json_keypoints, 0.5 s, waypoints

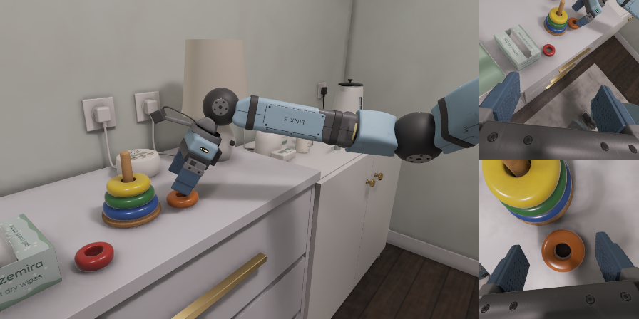R 724 -99 931, 29 44 -85, 84 -55 0, 88. L 503 306 1164, 50 -65 -57, -73 -67 12, 94. Camera 222 276 1195, 62 -70 -34, -75 -67 0
{"right": {"points": [689.1, -152.2, 1032.5, 679.0, -69.4, 930.8, 769.3, -128.2, 931.0]}, "left": {"points": [443.1, 384.3, 1232.5, 461.2, 268.1, 1170.7, 544.7, 344.4, 1156.8]}}

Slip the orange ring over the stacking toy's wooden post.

{"right": {"points": [691.6, -148.1, 995.7, 691.2, -71.6, 894.0, 762.1, -117.9, 894.2]}, "left": {"points": [443.3, 384.4, 1232.3, 461.4, 268.2, 1170.5, 544.9, 344.5, 1156.6]}}
